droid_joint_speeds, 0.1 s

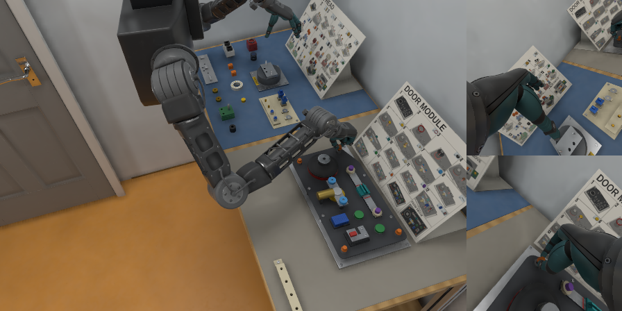R joints 15 32 -26 106 28 -65 12, 543 -191 74, 3 1 -100, 94 34 3, 0, tips 16 36 123, 16 58 125, 7 45 63, -10 43 56. L joints 5 42 -2 142 41 -95 25, 417 252 254, 0 -1 -100, -98 20 0, 96, tips 15 12 123, 21 -106 124, 4 -106 125, -13 -107 122. Torso joints 466. Base. Camera 161 -1026 1097, 0 64 -77, 99 -10 -8

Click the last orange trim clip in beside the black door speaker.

[-0.03, -0.01, -0.02, -0.08, -0.02, 0.10, -0.03, 1.00, 0.000, 0.000, 0.000, 0.000, 0.000, 0.000, 0.000, 0.000, 0.000, 0.000, 0.000, 0.000, 0.00, 0.00, 0.00, 0.00, 0.00, 0.00, 0.00, 0.00, 0.000, 0.000, 0.000, 0.000, 0.000, 0.000, 0.000, 0.000, 0.000, 0.000, 0.000, 0.000, 0.000, 0.000, 0.000, 0.00]
